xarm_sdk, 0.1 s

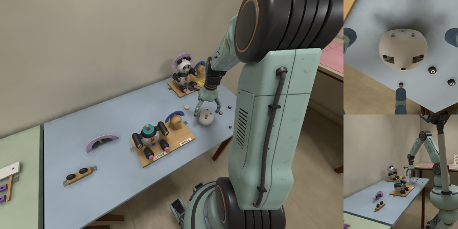R 360 -228 115, 0 0 -100, 19 -98 0, 121, tips 0 -69 146, 59 34 146, -59 35 147. Base. Head -31 52. Camera 37 172 675, 53 -32 -79, -51 -86 0
arm.set_servo_cartesian([360.5, -228.3, 115.2, -179.8, 0.1, 11.0])
arm.set_gripper_position(725)
arm.move_thumb(0.0, -68.8, 146.5)
arm.move_index(59.2, 34.4, 146.4)
arm.move_middle(-59.4, 34.5, 146.7)
base.move(0.0, 0.0, 0.0)
head.move(-30.9, 52.0)

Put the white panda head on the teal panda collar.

arm.set_servo_cartesian([355.7, -235.4, 105.2, -180.0, 0.3, 11.4])
arm.set_gripper_position(728)
arm.move_thumb(0.0, -68.1, 146.5)
arm.move_index(59.4, 34.7, 146.3)
arm.move_middle(-59.5, 34.7, 146.6)
base.move(0.1, 0.0, 0.0)
